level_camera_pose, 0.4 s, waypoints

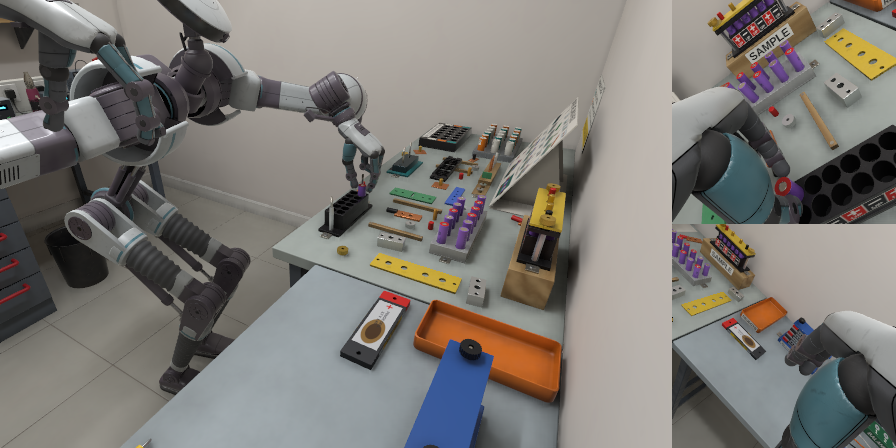R -299 136 499, 1 100 0, 98 -1 -19, 119, tips 21 -14 152, 30 130 154, 6 130 155. L 81 413 965, 1 100 1, -87 1 49, 12, tips 22 -36 153, 23 -80 155, 9 -56 78. Base. Camera 1296, 1 49 87, 100 -2 0
R425534375501600500598499481119t500500500i500500500m500500500 L520603491501600501413501549012t500500500i500500500m500500500 B500500500

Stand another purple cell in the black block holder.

L520602491501600501413501549013t500501500i500498500m500501510
